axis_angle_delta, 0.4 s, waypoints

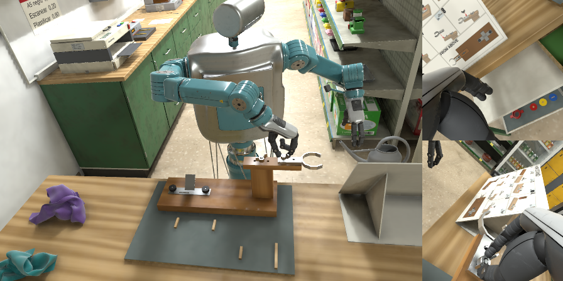R 563 83 216, 0 -1 -100, 32 95 -1, 4, tips 14 33 124, 16 60 125, 7 44 65. L 330 388 82, -13 0 -99, -99 0 13, 96, tips 15 12 123, 21 -106 124, 4 -106 125. Base. Camera 1286 -90 812, -81 -4 -58, 5 99 -13

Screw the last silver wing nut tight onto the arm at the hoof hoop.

right position: -0.1 0.0 0.0; rotation: 0.01 0.00 -1.00 42.7; gripper: 0.3; thumb: 0.2 0.0 0.0; index: 0.0 -0.1 0.0; middle: 0.0 0.0 0.3
left position: 0.0 0.0 0.0
